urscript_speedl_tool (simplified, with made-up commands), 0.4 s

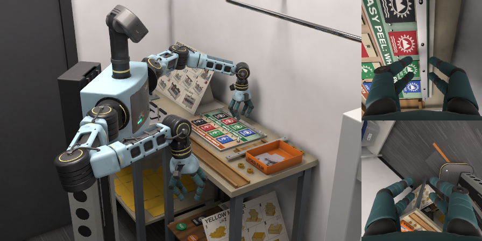R 15 827 1190, 17 98 -4, -96 17 23, 30, tips 19 -23 131, 19 23 131, -19 23 131, -19 -23 131. L 269 973 2039, 1 100 -1, 89 0 46, 31, tips 18 22 131, 19 -26 131, -19 -25 132, -19 22 131. Base. Camera 1018, -1 44 90, 100 2 0

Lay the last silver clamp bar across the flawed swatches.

right: speedl(in_tool([0.001, 0.000, 0.000, 0.00, 0.00, 0.00]), a=5)
right: rq_move(186)
right: set_thumb([0.000, 0.000, 0.000])
right: set_index([0.000, 0.000, 0.000])
right: set_middle([0.000, 0.000, 0.000])
right: set_ring([0.000, 0.000, 0.000])
left: speedl(in_tool([-0.179, -0.129, -0.012, 0.00, 0.01, 1.04]), a=5)
left: rq_move(191)
left: set_thumb([0.000, 0.000, 0.000])
left: set_index([0.000, 0.002, 0.000])
left: set_middle([0.000, 0.000, 0.000])
left: set_ring([0.000, 0.000, 0.000])
set_base([0.000, 0.000, 0.000])
